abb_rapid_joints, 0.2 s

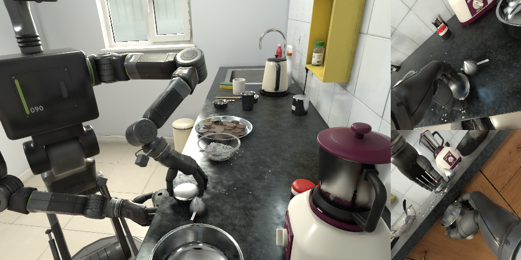R joints 10 1 -57 76 -135 -7 -128, 364 220 854, 3 100 -9, 100 -3 0, 68, tips 15 6 124, 21 88 125, 4 89 125, -12 90 122, -28 89 109. L joints 93 41 -116 110 -128 90 -49, 461 253 933, 2 2 -100, -59 -81 -2, 72, tips 15 -2 124, 22 -89 125, 4 -89 125, -13 -82 121, -28 -84 109. Torso joints 366. Camera 980 -40 1410, -76 50 -42, 57 82 -6
T_ROB_R: MoveAbsJ [10.4,1.0,-56.9,75.6,-135.3,-6.9,-128.2], vmax, fine, tool0;
T_ROB_R: g_MoveTo 67.9;
T_ROB_R: Set_thumb [15.0,5.8,124.5];
T_ROB_R: Set_index [20.6,88.1,125.5];
T_ROB_R: Set_middle [3.9,89.2,125.3];
T_ROB_R: Set_ring [-12.5,89.7,121.7];
T_ROB_R: Set_little [-27.9,89.4,109.2];
T_ROB_L: MoveAbsJ [93.0,40.9,-116.5,110.0,-127.9,90.1,-49.2], vmax, fine, tool0;
T_ROB_L: g_MoveTo 71.6;
T_ROB_L: Set_thumb [14.6,-2.2,124.4];
T_ROB_L: Set_index [21.7,-88.6,125.4];
T_ROB_L: Set_middle [4.2,-89.1,125.4];
T_ROB_L: Set_ring [-12.7,-81.9,121.5];
T_ROB_L: Set_little [-27.9,-83.7,108.9];
Set_torso [365.7];

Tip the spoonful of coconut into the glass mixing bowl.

T_ROB_R: g_MoveTo 53.0;
T_ROB_R: Set_thumb [16.2,27.7,123.3];
T_ROB_R: Set_index [20.3,76.0,125.5];
T_ROB_R: Set_middle [4.3,83.0,124.2];
T_ROB_R: Set_ring [-12.6,86.4,122.0];
T_ROB_R: Set_little [-27.9,89.6,109.5];
T_ROB_L: MoveAbsJ [93.9,44.6,-117.6,112.4,-129.8,88.2,-51.7], vmax, fine, tool0;
T_ROB_L: g_MoveTo 57.0;
T_ROB_L: Set_thumb [16.1,-33.5,122.2];
T_ROB_L: Set_index [20.7,-70.7,124.3];
T_ROB_L: Set_middle [3.8,-80.3,124.7];
T_ROB_L: Set_ring [-12.6,-78.5,120.8];
